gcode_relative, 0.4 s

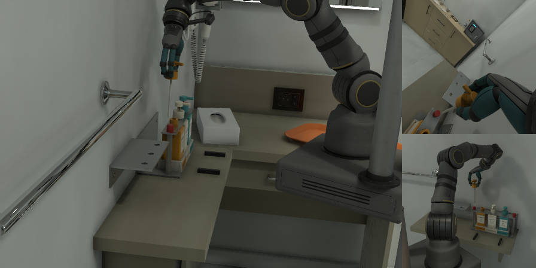R 454 229 274, 0 0 -100, -29 96 0, 25, tips 13 19 104, 18 57 105, 3 57 105. Base. Camera -360 1397 571, 50 -81 -30, -84 -54 5

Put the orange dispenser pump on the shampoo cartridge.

G91 G1 X12.4 Y-31.2 Z-6.1 A0.2 B0.1 C-1.8 S10.7
M100 (thumb) 0.0 0.8 -0.9
